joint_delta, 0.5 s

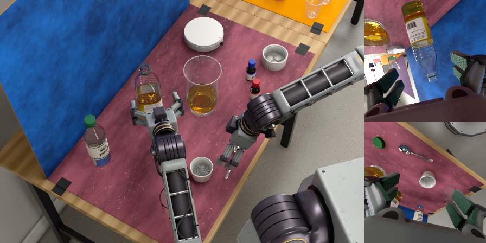R joints 95 -1 -103 98 -103 59 -136, 420 247 170, 19 33 -93, -86 51 0, 112. L joints -12 26 17 125 29 -46 2, 598 422 217, 94 -1 -33, 1 100 0, 112. Torso joints 344. Camera -356 546 1527, 55 -12 -83, -25 -97 -3

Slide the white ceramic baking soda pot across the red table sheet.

R502502502502505504497500 L500500500500499499500500
